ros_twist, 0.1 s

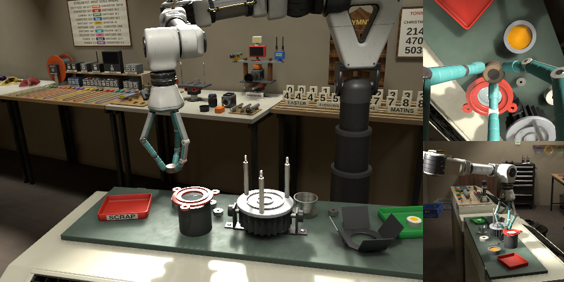R 494 -551 1000, 0 1 -100, -37 93 1, 26, tips 0 -20 199, 17 10 199, -16 10 199. Base. Camera 1385 -335 1364, -94 -12 -32, -11 99 -5

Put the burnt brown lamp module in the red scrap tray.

twist: {linear: {x: -0.050, y: -0.209, z: -0.093}, angular: {x: 0.00, y: 0.00, z: 0.00}}
gripper: {position: 0.011}
thumb: {thumb_x: 0.000, thumb_y: 0.000, thumb_z: 0.000}
index: {index_x: 0.000, index_y: 0.000, index_z: 0.000}
middle: {middle_x: 0.000, middle_y: 0.000, middle_z: 0.000}
cmd_vel: {linear: {x: 0.000, y: 0.000}, angular: {z: 0.00}}
